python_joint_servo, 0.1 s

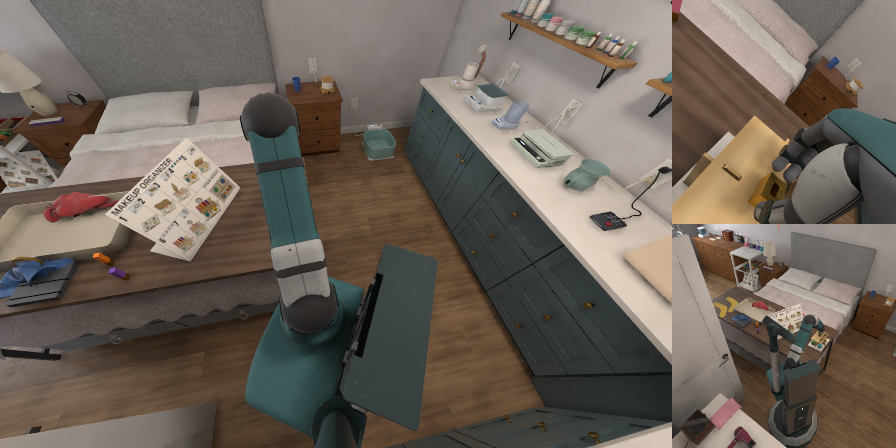R joints 56 40 101 3 4, 417 -496 967, 3 3 -100, 51 -86 -1, 33, tips 15 23 125, 21 70 125, 4 71 125. Torso joints 707. Base. Head -70 55. Camera -35 104 1648, 20 -54 -82, -94 -34 0
arm.servo_j([0.976, 0.695, 1.765, 0.047, 0.073])
arm.gripper.move(0.033)
arm.move_thumb(0.015, 0.023, 0.125)
arm.move_index(0.021, 0.070, 0.125)
arm.move_middle(0.004, 0.071, 0.125)
torso.move(0.707)
base.move(0.000, 0.000, 0.000)
head.move(-1.221, 0.958)

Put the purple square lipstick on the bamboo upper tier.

arm.servo_j([0.964, 0.612, 1.806, 0.091, 0.065])
arm.gripper.move(0.030)
arm.move_thumb(0.015, 0.025, 0.124)
arm.move_index(0.021, 0.069, 0.125)
arm.move_middle(0.004, 0.069, 0.125)
head.move(-1.220, 0.959)
